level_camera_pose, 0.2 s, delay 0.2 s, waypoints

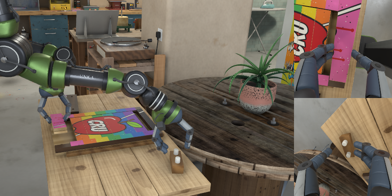R 103 485 860, 29 96 2, -94 28 19, 53, tips 0 -36 145, 12 34 147, -12 34 147. L -325 506 1081, 21 90 -38, -91 3 -41, 38, tips 0 26 144, 12 -28 147, -12 -29 147. Base. Camera 1356, 1 36 93, 100 -3 0
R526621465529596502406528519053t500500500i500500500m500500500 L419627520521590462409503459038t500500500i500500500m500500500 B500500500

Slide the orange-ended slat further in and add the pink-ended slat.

R526621465529596502406528520053i500499500 L418631520521590462409504459023t500468486i500529489m500529490
